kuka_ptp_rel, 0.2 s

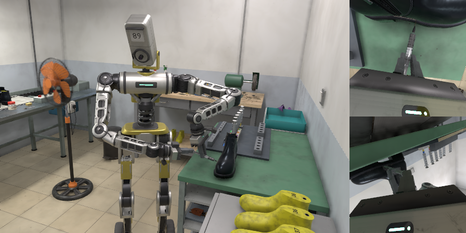R joints 39 6 -80 76 -46 29 -92, 314 232 55, -16 98 -10, -98 -15 10, 0. L joints 76 59 -98 119 -113 92 113, 354 288 51, -2 28 -96, 76 -61 -20, 16. Torso joints 474. Base. Camera 1590 -43 624, -95 13 -28, 13 99 4

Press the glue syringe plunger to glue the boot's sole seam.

R: PTP_REL {A1 -0.14, A2 -1.08, A3 0.13, A4 -1.37, A5 -0.03, A6 0.24, A7 -0.37}
R: GRIP(0.1)
L: PTP_REL {A1 -0.18, A2 0.16, A3 -0.03, A4 0.66, A5 -0.16, A6 0.06, A7 0.51}
L: GRIP(9.3)
